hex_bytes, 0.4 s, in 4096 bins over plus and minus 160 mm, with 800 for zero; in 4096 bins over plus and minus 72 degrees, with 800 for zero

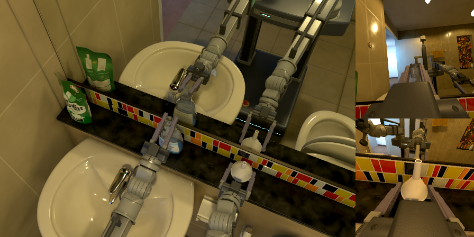R 216 1121 490, 39 37 85, 91 0 -42, 72. L -28 954 599, 40 -33 86, 91 1 -42, 25. Camera 2114, 0 85 53, 100 0 0

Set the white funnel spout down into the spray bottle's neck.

83280A78F7DB82F7A124D81259A7D8800800800BB3
